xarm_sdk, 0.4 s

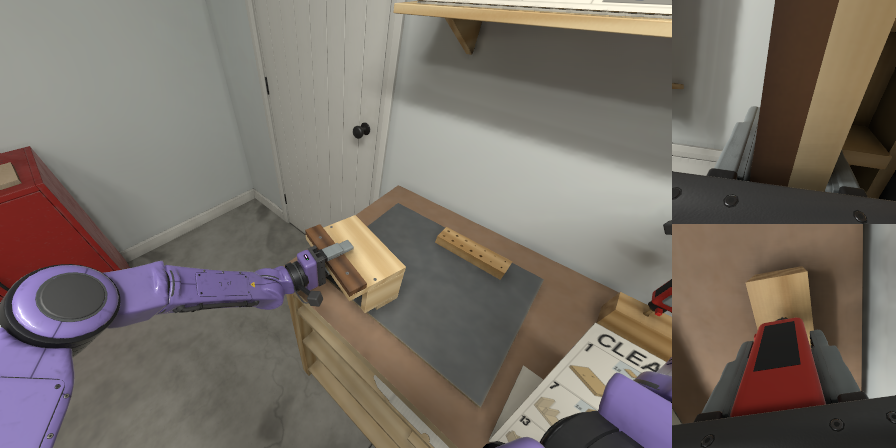R 240 -811 154, 0 0 -100, 50 -87 -1, 46. L 548 -166 145, 26 -97 0, 0 0 -100, 40. Base. Head -15 43. Camera 130 -23 656, 71 -19 -68, -27 -96 0
right.set_servo_cartesian([239.7, -810.8, 153.5, -179.6, 0.1, 29.9])
right.set_gripper_position(417)
left.set_servo_cartesian([548.3, -165.9, 144.8, -90.0, 0.0, -164.9])
left.set_gripper_position(362)
base.move(0.0, 0.0, 0.0)
head.move(-15.5, 43.0)

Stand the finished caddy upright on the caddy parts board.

right.set_servo_cartesian([240.1, -810.2, 154.5, -179.6, 0.1, 29.9])
right.set_gripper_position(580)
left.set_servo_cartesian([548.6, -165.5, 144.6, -90.0, 0.1, -164.8])
left.set_gripper_position(0)
